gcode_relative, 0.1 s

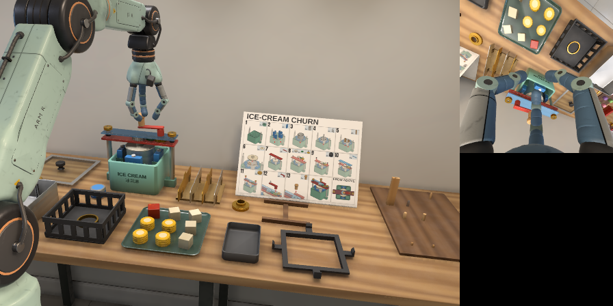R 550 -152 337, 1 -1 -100, 19 98 -1, 33, tips 0 -25 146, 21 12 147, -21 12 147. Base. Camera -518 -321 679, 92 -6 -39, -5 -100 5

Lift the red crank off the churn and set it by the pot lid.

G91 G1 X0.0 Y0.0 Z0.0 A0.0 B0.0 C0.0 S33.6
M100 (base) 27.0 -0.9 0.0
